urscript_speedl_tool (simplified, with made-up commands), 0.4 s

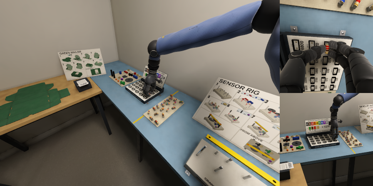R 77 487 615, -7 100 -5, -74 -9 -67, 3, tips 0 -12 175, 15 14 177, -15 14 177. Camera 541, 0 62 78, 100 0 0

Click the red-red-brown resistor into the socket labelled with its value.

speedl(in_tool([-0.004, 0.002, -0.048, -0.01, 0.00, 0.00]), a=5)
rq_move(255)
set_thumb([0.000, 0.000, 0.000])
set_index([0.000, 0.000, 0.000])
set_middle([0.000, 0.000, 0.000])
